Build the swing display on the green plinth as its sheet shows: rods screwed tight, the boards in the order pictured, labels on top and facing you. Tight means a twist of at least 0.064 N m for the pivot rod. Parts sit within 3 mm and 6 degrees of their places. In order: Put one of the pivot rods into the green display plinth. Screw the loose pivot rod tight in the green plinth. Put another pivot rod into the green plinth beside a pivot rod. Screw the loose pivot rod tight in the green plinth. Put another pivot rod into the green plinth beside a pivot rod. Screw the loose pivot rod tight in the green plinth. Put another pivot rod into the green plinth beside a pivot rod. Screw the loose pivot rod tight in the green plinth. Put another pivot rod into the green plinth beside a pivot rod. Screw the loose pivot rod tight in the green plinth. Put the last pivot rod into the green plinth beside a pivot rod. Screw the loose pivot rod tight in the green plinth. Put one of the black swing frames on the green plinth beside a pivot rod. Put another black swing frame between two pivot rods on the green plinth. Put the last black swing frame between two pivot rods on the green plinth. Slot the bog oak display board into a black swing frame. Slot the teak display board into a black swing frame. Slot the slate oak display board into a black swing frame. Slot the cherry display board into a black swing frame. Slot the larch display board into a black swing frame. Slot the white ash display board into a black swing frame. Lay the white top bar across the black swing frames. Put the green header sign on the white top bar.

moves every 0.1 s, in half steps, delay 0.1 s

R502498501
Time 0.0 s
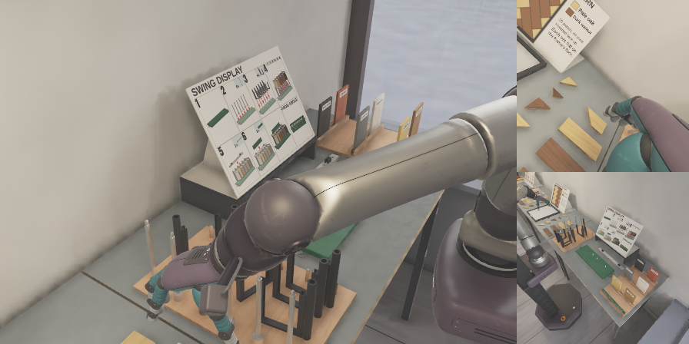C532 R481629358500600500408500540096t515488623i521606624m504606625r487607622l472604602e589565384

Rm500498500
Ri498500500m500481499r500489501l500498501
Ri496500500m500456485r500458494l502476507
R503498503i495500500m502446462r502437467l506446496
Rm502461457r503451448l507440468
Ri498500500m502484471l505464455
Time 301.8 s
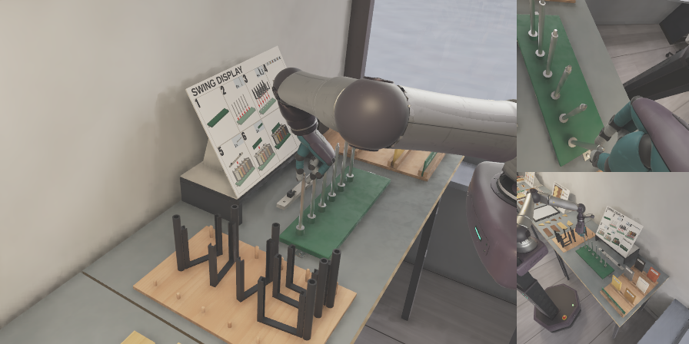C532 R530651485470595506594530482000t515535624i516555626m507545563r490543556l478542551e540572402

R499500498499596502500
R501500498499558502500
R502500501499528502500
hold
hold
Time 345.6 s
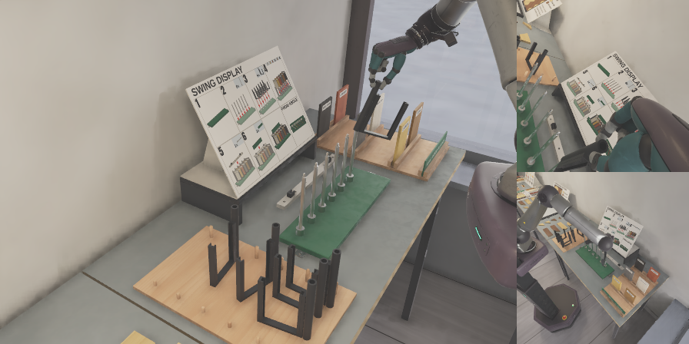C532 R580618549473596496406472481004t515532624i517558625m506545563r490543556l478541551e606533485

R475496493503500484500
R459496490504500472500
R449500489506500466500t502515495i501487495
R451514490506500466500
R459530492506500473500
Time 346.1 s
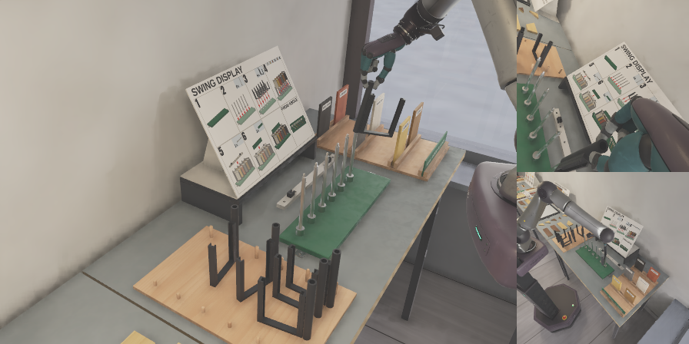C532 R573619548490599498402489481004t516533624i516558625m506545562r490543556l478541551e599531480

R475550494504496480500
R486566498501490490500
R494588500499486496500
R498604501499486498500e482560545
R500612500e482562545
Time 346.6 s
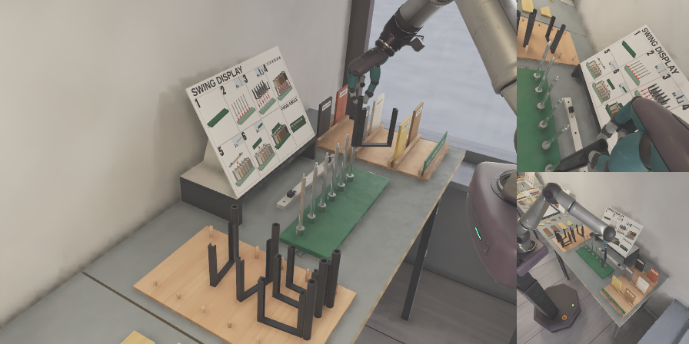C532 R570633548499600498403498474004t517533624i516559625m506545563r490543556l478541551e594537484

R501610496500494500500e486560542
R501590496
R501568496
R501548496
R501534496
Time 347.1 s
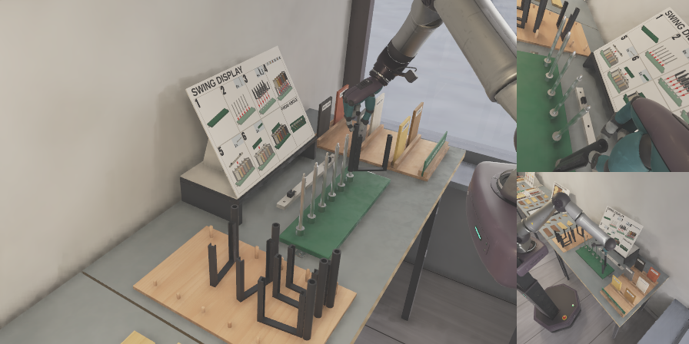C532 R570651548499600498404498472004t517533624i516558625m506545563r490543556l478541551e592547491

Rt499515495
hold
hold
hold
R501500498t500508498i501493498
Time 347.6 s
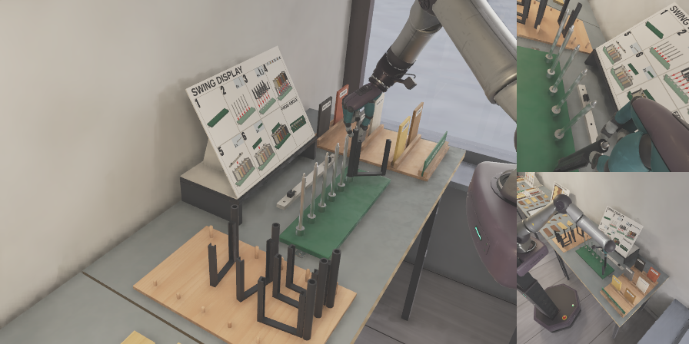C532 R570654548499600498404498472005t516532624i516559625m506545563r490543556l478541551e592548492

Rt501500500i500499500
Rt500498500i500502500
Rt500496500i500504500
Rt500495500i500506500m500500502r500499502l500499501
Rt499495500i499506500m500497504r500500504l501498505
Rt499498500m500499507r500498506l500499504
Rm500500504r500499503l500499503
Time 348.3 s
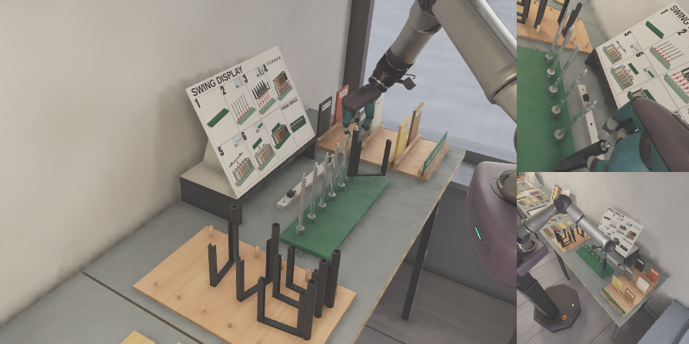C532 R570654548499600498404498472014t515526624i515567625m506543567r490542560l478540554e592548492

Ri500501500m500500503r500500502l501499504
Rm500500502r500500502l501499504
Rm500500502
Rm500500502r500500502
Rm500500502r500500502l500500501
Rm500500502
R501496496m500500502r500499501
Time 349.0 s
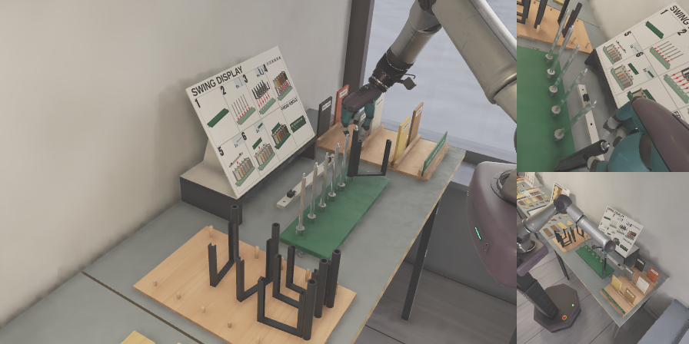C532 R570654548499600498404498472014t515526624i515568625m507543572r490541565l479539559e592548492

R501486496r500499501
R501468496m500501502
R496438493
R487412481
R465404458e484434441
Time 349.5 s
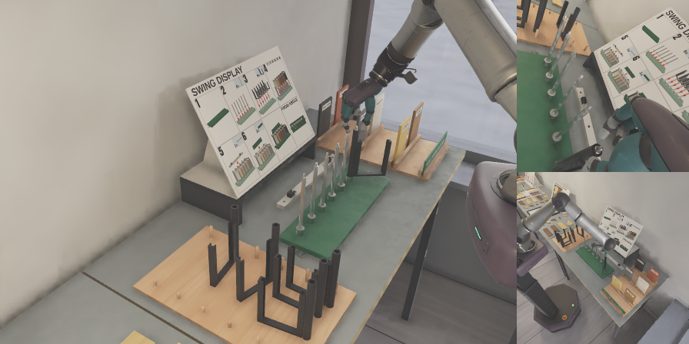C532 R569646547499600498404498472015t515526624i515568625m507543574r490540566l479539559e592543489

R443412433500502500500t500498500i500501500
R428434418500508500500
R429454416500518500500
R446466430499530498500
R463470441499540496500
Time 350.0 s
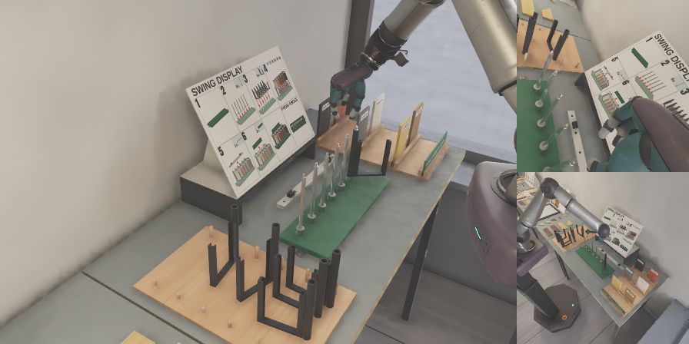C532 R556633533499600498402499480017t515524624i515569625m507544574r490540566l479539559e588529473

R478464448500546494500
R486458448498548491500
R489450445499548489500
R491446441497548489500
R492440437498548487500
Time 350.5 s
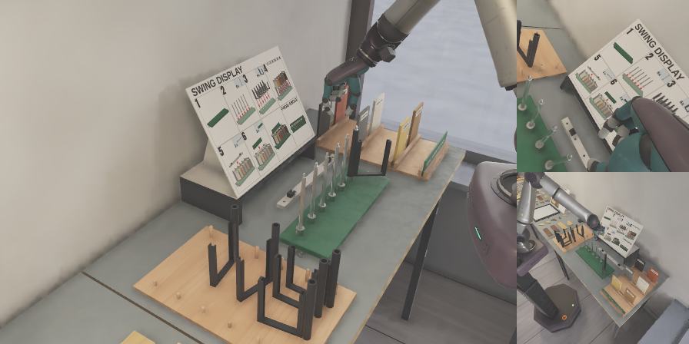C532 R552625522504600497401505513017t515524624i515569625m507544574r490540566l479539559e589518456

R492440435496548486500
R490440434493548488500
R488442436493548488500e527468404
R484446435493548489500
R480452434495550490500
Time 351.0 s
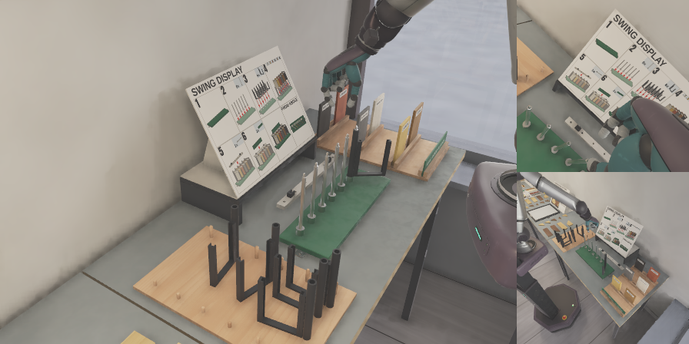C532 R550613509511599490412515545017t515524624i515569625m507544574r490540566l479539559e595510435

R471462431494550492500
R460472430495550494500
R452486431497550497500
R445496433498550499500
R441508439500550500500e468514434
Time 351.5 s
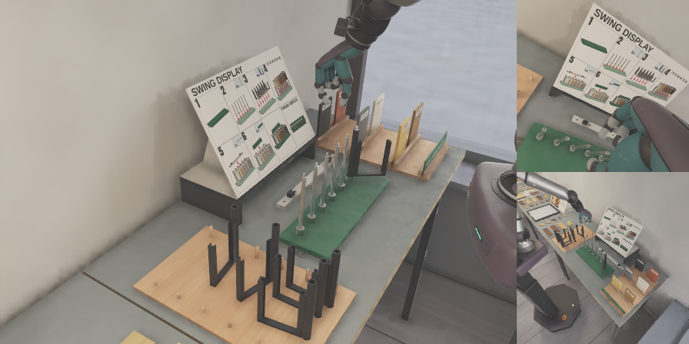C532 R542608495510598483433519572017t515524624i515569625m507544574r490540566l479539559e598508421

R438518442504550501500e445524425
R438530450506550502500
R437538458508550502500
R440546470510550503500
R442550478511550503500
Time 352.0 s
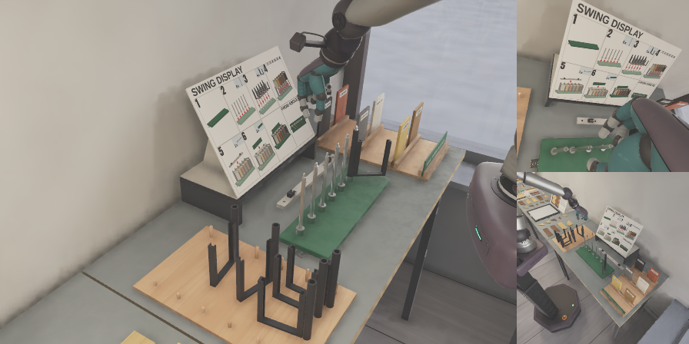C532 R529614485503599485463516591017t515524624i515569625m507544574r490540566l479539559e584515406

R444556483514550502500
R445558488514550502500
R445560488513548500500
R447560488513548500500
R449558489513548500500
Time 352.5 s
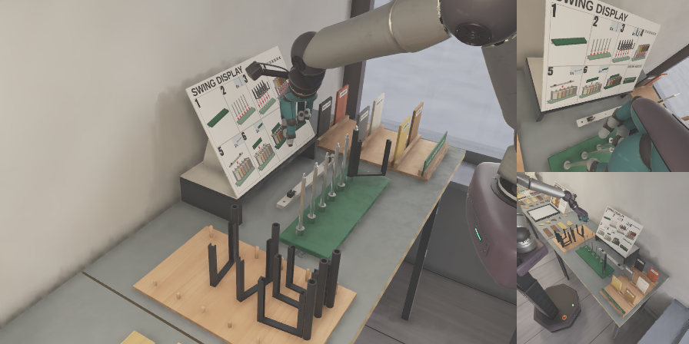C532 R516625482499600494496506600017t515524624i515569625m507544574r490540566l479539559e563536390

R452554488511548497500
R452548486509550497500
R456540485507550496500
R460532482505550497500
R459526471504544499500
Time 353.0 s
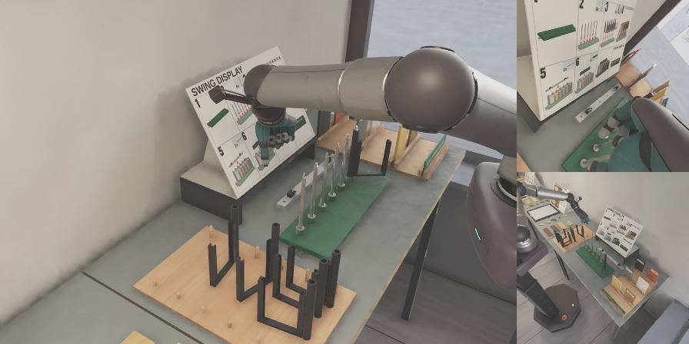C532 R506635479500600501531499595017t515524624i515569625m507544574r490540566l479539559e551559384

R445526448502532499500
R430532427e484560491
R425546417e486560490
R432558426
R454558451
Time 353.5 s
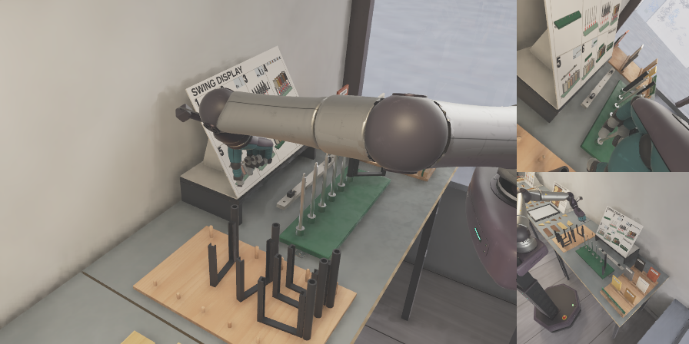C532 R493643466501600502544497590017t515524624i515569625m507544574r490540566l479539559e548572382

R478550477
R493530494
hold
hold
R502500501
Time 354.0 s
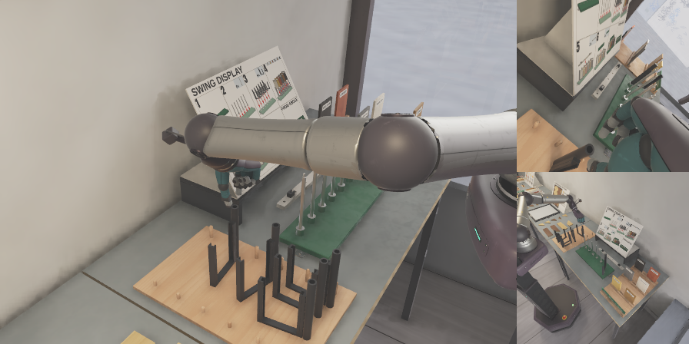C532 R489650463501600502544498590017t515524624i515569625m507544574r490540566l479539559e546576383

hold
hold
hold
hold
R505500506
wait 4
R505508504
R505520504499500502500
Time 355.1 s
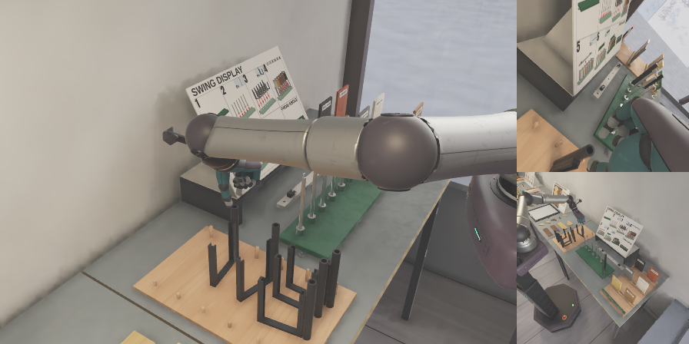C532 R490650463501600502544498590017t515524624i515569625m507544574r490540566l479539559e546576383

R507536504
R505546504
R503544503
R501536502
hold
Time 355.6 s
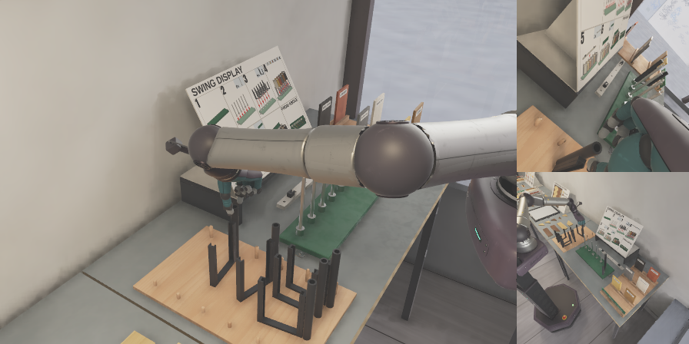C532 R490657464501600502544498590017t515524624i515569625m507544574r490540566l479539559e545580383

R504510501
hold
Rt500505500i500497500
hold
Ri500497500
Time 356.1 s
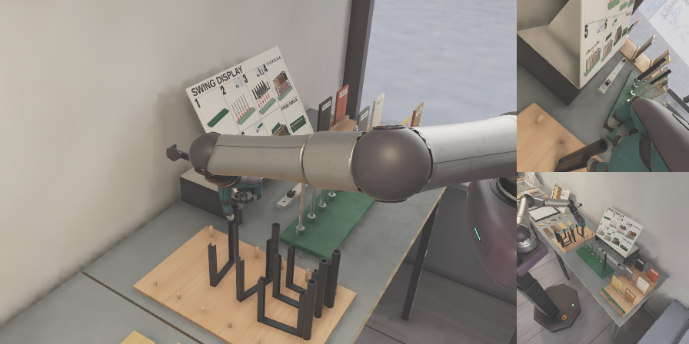C532 R490659464501600502544498590014t515526624i515567625m507544574r490540566l479539559e545581383

Rt500504500i500496500
Rt500504500
Ri500496500
Rt500504500i500496500
Rt500504500i500496500
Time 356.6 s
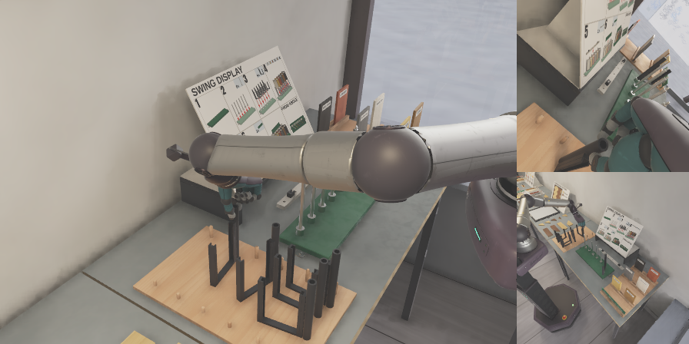C532 R490659464501600502544498590006t515532624i515562625m507544574r490540566l479539559e545580383

Rt500502499i500498499
Rt501507498i501493498m500500498r500500499l500501499
Rt501512496i502488496m500500497r500500497l501500497
Rt501514495i502487495m500500497l501501497
Rt501512496i502489496m500500497r500500497
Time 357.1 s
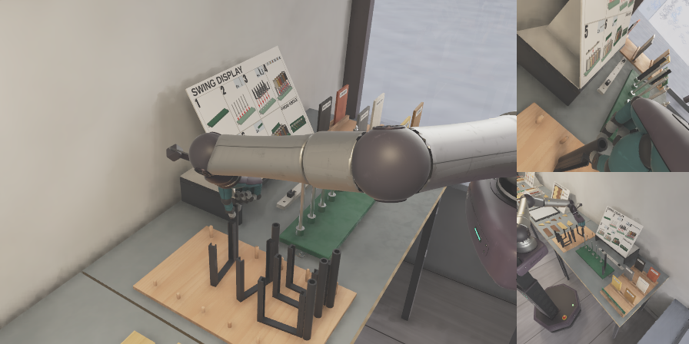C532 R490659464501600502544498590003t515534624i516560625m507544572r490540563l479539557e545581383

Rt501506499i501495499m500500497r500500497l501500498
Rm500500497l500500498
Rm500500497r500500497l500500498
Rt500507498i501493498m500500497l500500498
hold
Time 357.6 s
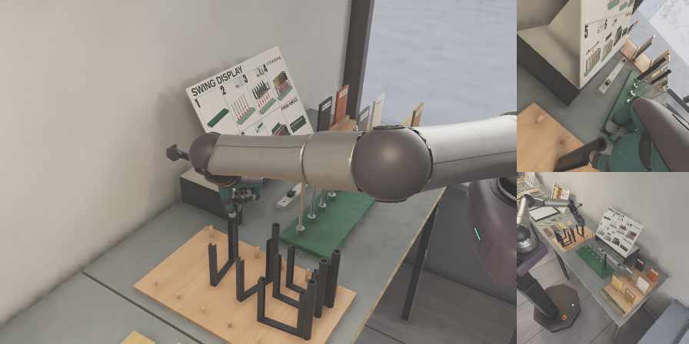C532 R490659464501600502544498590003t515534624i516560625m507544567r490540559l479540554e545580383

Rm500500497r500501498l500501498
R501492502
R501478502
R501452502i501492498m500501499r499501499l500501499
R503420503e510464495
R507392504
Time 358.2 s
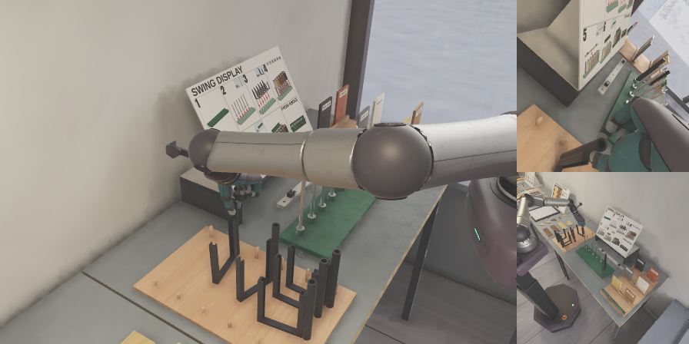C532 R490655464500600502544498590004t515534624i516560625m507545564r490542557l478541552e546577383

R512370510
R523364520t501510497i501492497r500501499
R536364534t502512497i502490497
R553374547t502513496i502488496m500500499
R566386559t502515495i502487495e522434509
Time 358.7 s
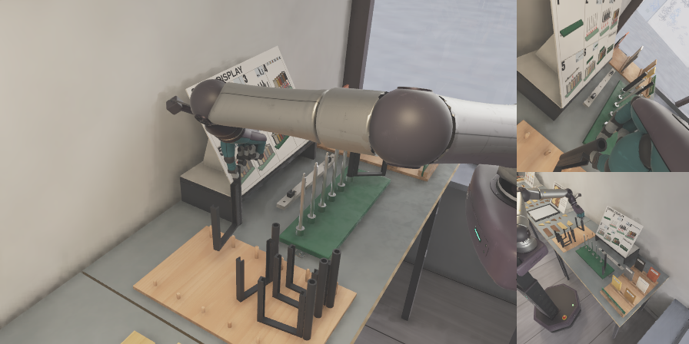C532 R494630467500600502544498590003t515534624i516560625m507545563r490543556l478541551e551562383

R569404562500494500500t502516494i502485494
R564426559502480499500i502484494
R552446551502466499500t502516494
R539460543502456499500
R532464541502452499500
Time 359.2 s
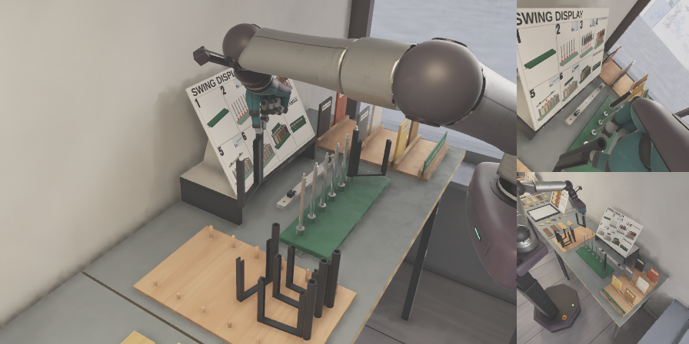C532 R506613478501600502533498594002t516535624i516559625m507545563r490543556l478541551e557549383

R527464542500450500500
R524464545500450500500
R524462547499450502500
R525462549499450502500
R525460549498450501500
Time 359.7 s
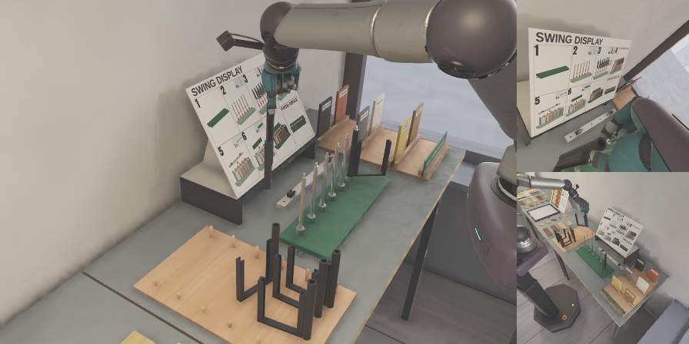C532 R510606487500600502498498600002t516535624i516559625m507545563r490543556l478541551e566534389

R526460552498450499500
R528462552498450499500
R532464553500450500500
R536468553500450500500
R542472556499450502500
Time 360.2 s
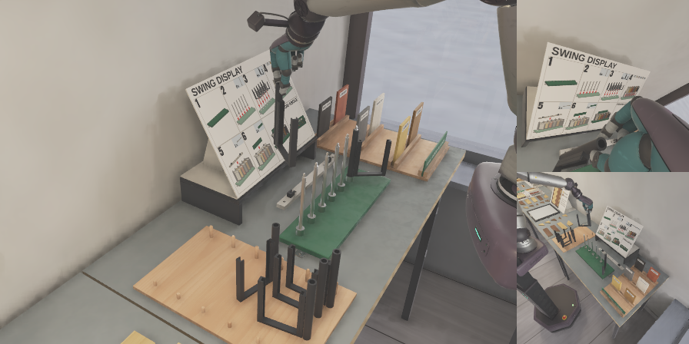C532 R516598497500600501463499593002t516535624i516559625m507545563r490543556l478541551e579518406

R549474559501450502500
R559478561503452503500
R566480559505452504500
R568486554507450506500
R567492547507450506500
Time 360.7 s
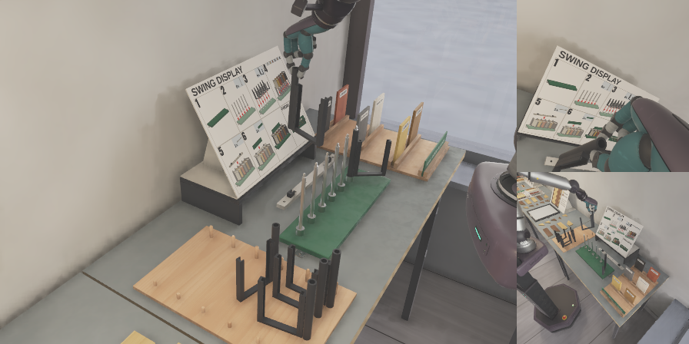C532 R526594509499600502434498575002t516535624i516559625m507545563r490543556l478541551e596508424

R565498540508450509500
R563502533507450511500
R561508527509452513500
R558512522509452513500
R557516519508452515500e499506539
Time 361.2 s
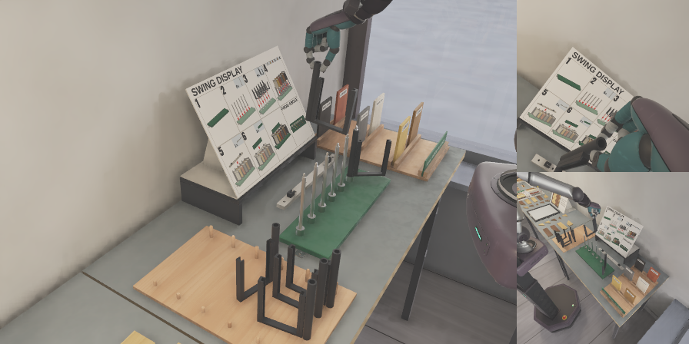C532 R539595517491599505413490548002t516535624i516559625m507545563r490543556l478541551e605507434

R555518519506452514500e488512547
R555518519506450516500
R553516520504450516500
R551516519502450513500
R548514521500452513500
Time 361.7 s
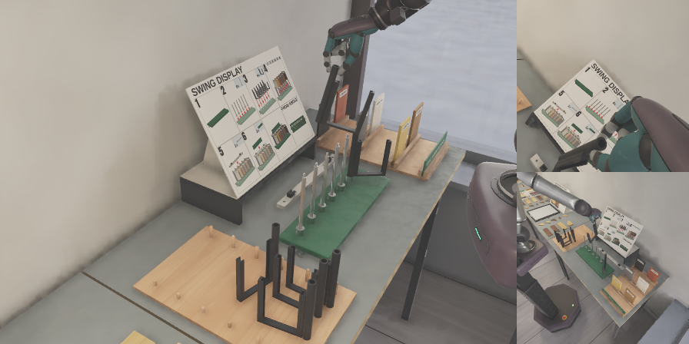C532 R549598520479598504403479515002t516535624i516559625m507545563r490543556l478541551e602510445

R546512522501452511500
R546508528499454510500
R556508542500462506500
R577510565499476504500
R587524574
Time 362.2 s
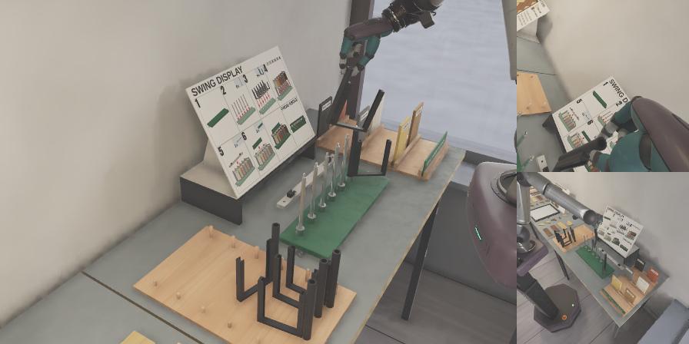C532 R558601526472596497405472484002t516535624i516559625m507545563r490543556l478541551e600517461

R585546573
R564558552
R537558530
R516542511
hold
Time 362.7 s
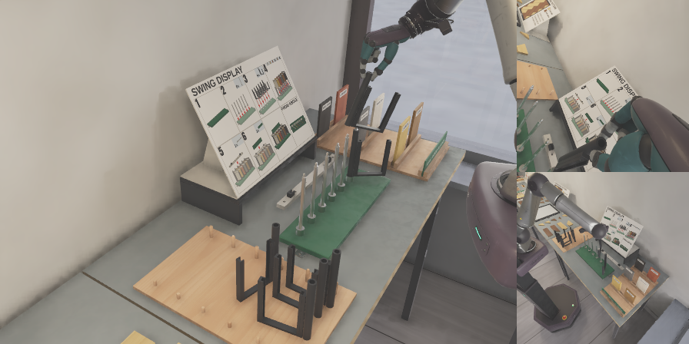C532 R572610538472596495406472482002t516535624i516559625m507545563r490543556l478541551e602525475

hold
hold
R501500498
hold
hold
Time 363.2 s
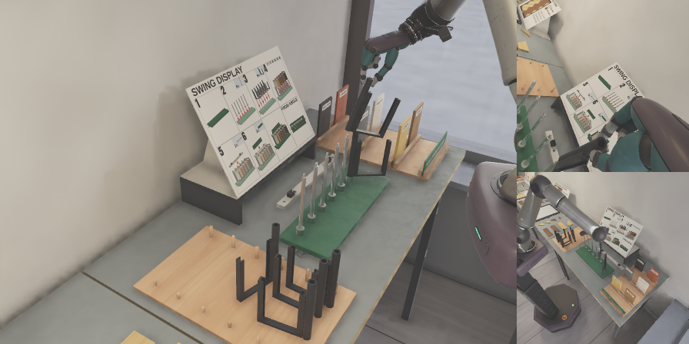C532 R572612538472596496406472482002t516535624i516559625m507545563r490543556l478541551e602525475

hold
R502498494
R500498494
hold
hold
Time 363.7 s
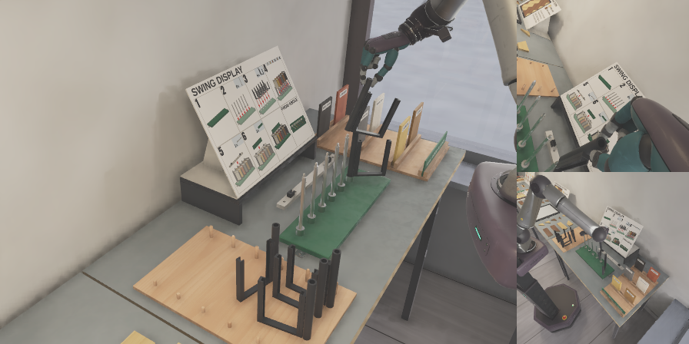C532 R572612538472596496406472482002t516535624i516559625m507545563r490543556l478541551e602525475

R501498496
hold
hold
hold
R503502497
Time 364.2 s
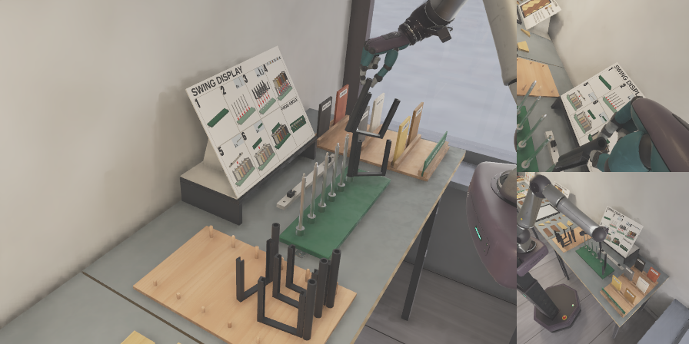C532 R572612538472596496406472482002t516535624i516559625m507545563r490543556l478541551e602525475

R504506495
R504510495
R504510495
R503512497
R503512497
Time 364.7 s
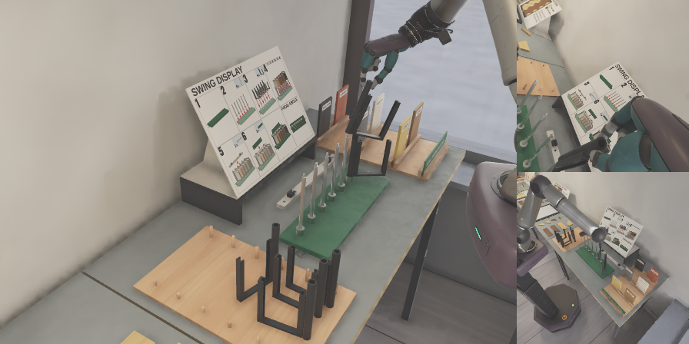C532 R572614538472596496406472482002t516535624i516559625m507545563r490543556l478541551e602525475

R505512497
R505510497
R505510497e494506507
R504510499e492508506
R502510499
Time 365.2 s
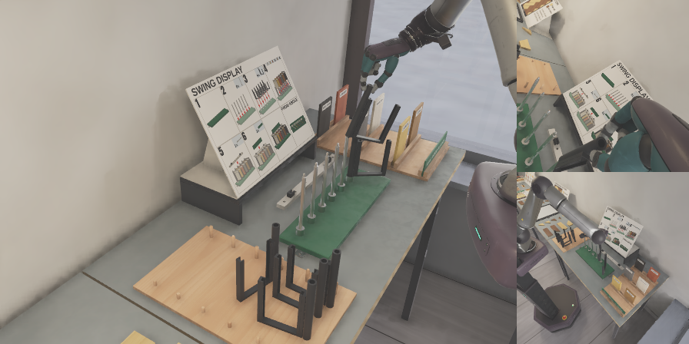C532 R573617538472596496406472482002t516535624i516559625m507545563r490543556l478541551e601527477

R502508499t501516495
R501504496
R501502496
hold
hold
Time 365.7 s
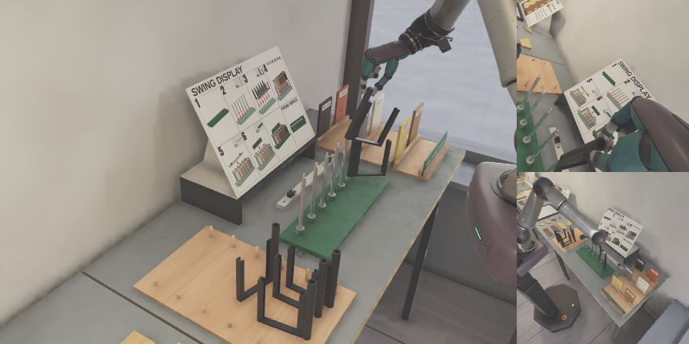C532 R573618538472596496406472482002t515535624i516559625m507545563r490543556l478541551e601527477

R489498495502500492500
R475496493503500484500
R459496490504500472500
R451500490506500466500
R451512490506500466500
R459530492506500473500t501511497i502489497
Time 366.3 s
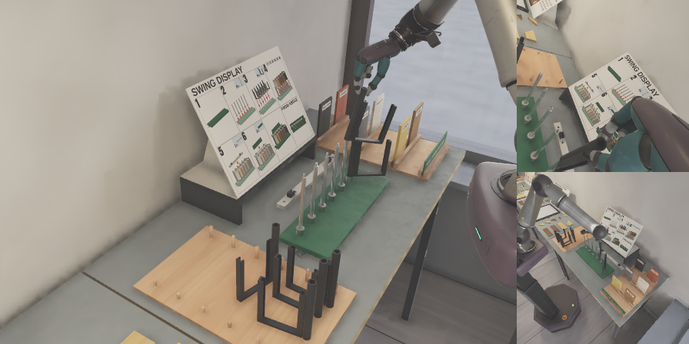C532 R567618537486599498403486481002t515535624i516559625m507545563r490543556l478541551e594525471

R473550494504502480500t500506498i501494498
R484568497502504488500i501493498
R492586500498504491500m500500501
R496602499e472546540
R498612499499502498500e474554544
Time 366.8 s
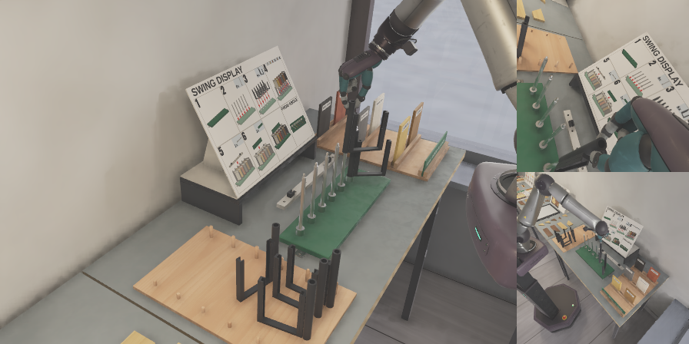C532 R562631536499600499402499483003t515534624i516560625m507545563r490543556l478541551e588530474

R501610498
R502592499t501509497i501491497
R503568497t502511497i502490497
R503546497t502513496i502488496m500500499
R503532497t501507498i501493498
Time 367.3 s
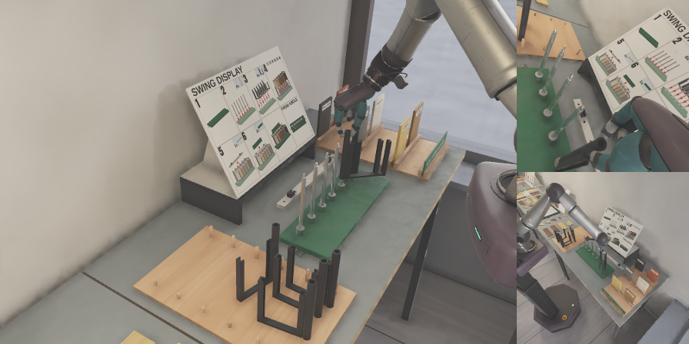C532 R562650536500600498401499483003t515535624i516560625m507545563r490543556l478541551e585540482

hold
R501508498m499500501
hold
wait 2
Rt501504499i501496499
Rt500501500i500499500
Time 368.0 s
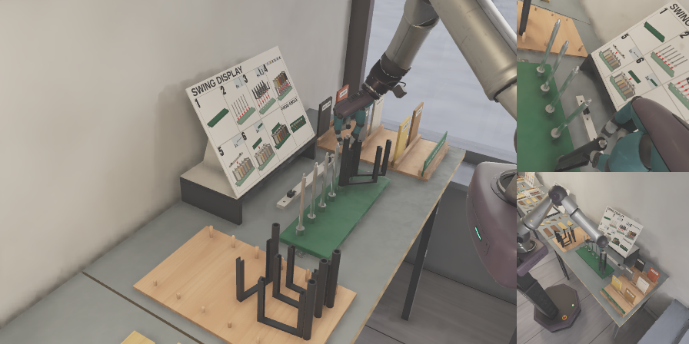C532 R562654536500600498401499483005t515533624i516561626m506545563r490543556l478541551e585541483

Rt500498500i500502500
Rt500496500i499504500
Rt500493500i499507500m500500502r500499502l500499501
Rm500498504r500499504l500499504
Rm500497505l500499503
Rm500498505r500499506l501499505
Rm500499504r500499505l501499504
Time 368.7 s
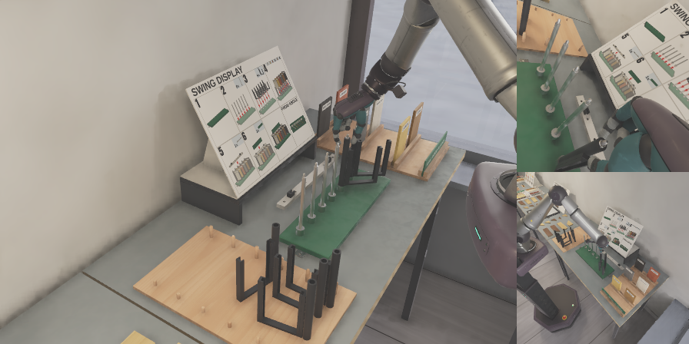C532 R562654536500600498401499483014t515526624i515568626m506542569r490541561l478540555e585541483

Rr500499505l501499504
Rm500500502r500500502l500500502
Rr500500501
Rm500501502
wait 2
R503484497m500501501
R501468496m500501501
